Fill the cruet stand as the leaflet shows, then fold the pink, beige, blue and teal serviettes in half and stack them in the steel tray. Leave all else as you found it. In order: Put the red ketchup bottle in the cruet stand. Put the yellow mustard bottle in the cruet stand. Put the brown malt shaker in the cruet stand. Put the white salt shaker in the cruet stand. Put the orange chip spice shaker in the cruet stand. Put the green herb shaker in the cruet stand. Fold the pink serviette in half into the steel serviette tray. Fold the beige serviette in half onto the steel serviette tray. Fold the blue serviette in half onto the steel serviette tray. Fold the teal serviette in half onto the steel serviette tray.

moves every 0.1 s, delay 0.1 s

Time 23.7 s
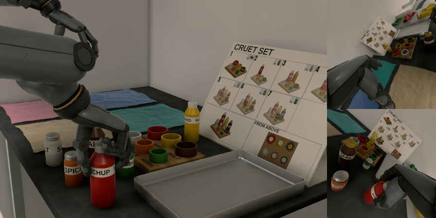C516 R472572417500600500584500554041t516513623i526571624m506570625r487541558e412496328 L432540530500600500400500504096t517513622i529394623m506393625r482393621e319496549

R500467501t501510499r500501499e503485494
R500463502t501511499i500495499m500495498r500501499e503485495
R502466507t501513499i500494499m500494498r500501499e507491498
R504473513r500501499
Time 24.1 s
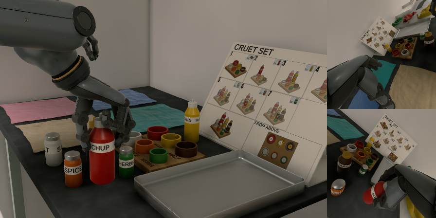C516 R472559417500600500585500553041t516513623i526571624m506570625r487542557e414490326 L432540530501600500400501504096t517513622i529394623m506393625r482393621e319496549

R507481521
R509489529t501513499
R511495534
R511498537e527528527
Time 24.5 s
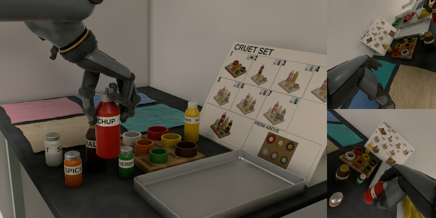C516 R475552427500600500585501553041t516513624i526571625m506570625r486543556e424497333 L432540530501600500400501504096t517513622i529394623m506393625r482393621e319496549

R511499538e525529531
R511499539e525525533
R511499538e523522534
R511499538e521519535
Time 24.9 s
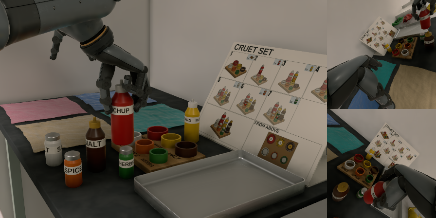C516 R481552446499600500585501553041t516513624i526571625m506570625r486543556e435508347 L432540530501600500400501504096t517513622i529394623m506393625r482393621e319496549

R511499538e525511534
R511499538e529503533
R511499538e525503534
R511498538e524499534
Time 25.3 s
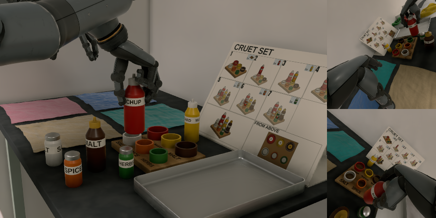C516 R486552463499600499585501553041t516513624i526571625m506570625r486543556e446512362 L432540530500600500400500504096t517513622i529394623m506393625r482393621e319496549

R511498538e523496534
R512499537e520497535
R511499537e520493535
R511499538e519490535
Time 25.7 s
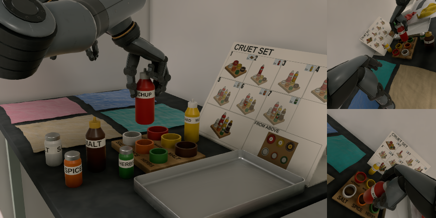C516 R490552477499600499585501553041t516513624i526571625m506570625r486543556e456510378 L432540530501600500400500504096t517513622i529394623m506393625r482393621e319496549

R512498538e518487535
R511499537e515488536
R510504532e512488531
R507512524e507493524
